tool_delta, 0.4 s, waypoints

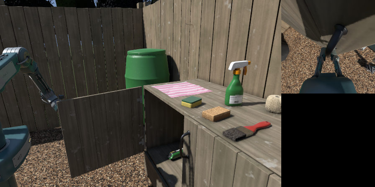R -506 470 1079, 67 68 -31, -44 3 -90, 10. Base. Camera 1205, -1 30 96, 100 4 0

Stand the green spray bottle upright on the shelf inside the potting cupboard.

R500500499500500500527 B500500500
